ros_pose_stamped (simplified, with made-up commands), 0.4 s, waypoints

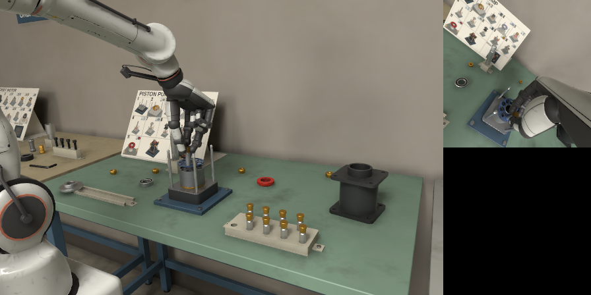R 538 -23 170, -11 -3 -99, 99 -3 -11, 5, tips 22 52 176, 34 76 177, 8 79 178, -14 60 79, -31 60 73. Base. Camera -209 -585 432, 82 49 -28, 50 -86 -5
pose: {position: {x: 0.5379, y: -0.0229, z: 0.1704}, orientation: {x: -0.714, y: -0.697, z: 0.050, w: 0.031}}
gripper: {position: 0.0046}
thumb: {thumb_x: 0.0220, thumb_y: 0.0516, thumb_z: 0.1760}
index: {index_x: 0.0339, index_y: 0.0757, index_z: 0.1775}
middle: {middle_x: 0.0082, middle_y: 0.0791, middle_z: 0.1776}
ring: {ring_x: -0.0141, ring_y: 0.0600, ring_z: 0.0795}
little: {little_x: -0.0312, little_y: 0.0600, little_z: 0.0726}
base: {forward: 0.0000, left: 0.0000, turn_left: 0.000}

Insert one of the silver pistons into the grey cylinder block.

pose: {position: {x: 0.5381, y: -0.0221, z: 0.1537}, orientation: {x: -0.714, y: -0.697, z: 0.049, w: 0.030}}
gripper: {position: 0.0000}
thumb: {thumb_x: 0.0210, thumb_y: 0.0616, thumb_z: 0.1730}
index: {index_x: 0.0326, index_y: 0.0709, index_z: 0.1757}
middle: {middle_x: 0.0081, middle_y: 0.0738, middle_z: 0.1754}
ring: {ring_x: -0.0143, ring_y: 0.0604, ring_z: 0.0790}
little: {little_x: -0.0307, little_y: 0.0600, little_z: 0.0727}
base: {forward: 0.0001, left: -0.0001, turn_left: 0.000}
